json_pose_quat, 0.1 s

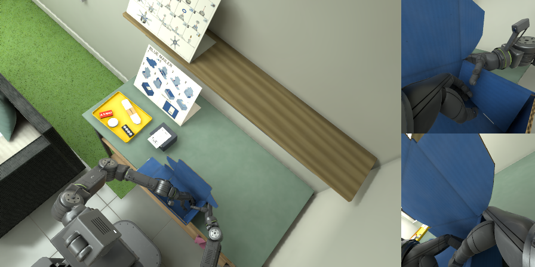R 510 -130 64, -15 96 -23, 98 12 -14, 81, tips 15 -8 102, 18 89 104, 3 90 105, -11 90 102, -22 78 89. L 458 -124 27, -25 -62 -74, -92 38 -1, 22, tips 12 -22 104, 17 -56 105, 3 -57 105, -11 -57 102, -23 -59 92. Base. Camera 186 -206 1505, 39 20 -90, 67 -73 12
{"right": {"position": [0.510, -0.130, 0.064], "rotation": [0.500, -0.551, -0.556, -0.370], "gripper": 0.081, "thumb": [0.015, -0.008, 0.102], "index": [0.018, 0.089, 0.104], "middle": [0.003, 0.090, 0.105], "ring": [-0.011, 0.090, 0.102], "little": [-0.022, 0.078, 0.089]}, "left": {"position": [0.458, -0.124, 0.027], "rotation": [0.294, 0.518, -0.777, 0.203], "gripper": 0.022, "thumb": [0.012, -0.022, 0.104], "index": [0.017, -0.056, 0.105], "middle": [0.003, -0.057, 0.105], "ring": [-0.011, -0.057, 0.102], "little": [-0.023, -0.059, 0.092]}, "base": [0.000, 0.000, 0.000]}

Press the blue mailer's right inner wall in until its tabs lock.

{"right": {"position": [0.509, -0.129, 0.061], "rotation": [0.503, -0.550, -0.555, -0.371], "thumb": [0.010, -0.006, 0.103], "middle": [0.003, 0.089, 0.105], "ring": [-0.010, 0.090, 0.102], "little": [-0.022, 0.076, 0.090]}, "left": {"position": [0.457, -0.127, 0.020], "rotation": [0.294, 0.517, -0.778, 0.201], "index": [0.018, -0.058, 0.106], "middle": [0.003, -0.057, 0.106], "ring": [-0.011, -0.058, 0.102]}, "base": [0.000, 0.000, -0.001]}
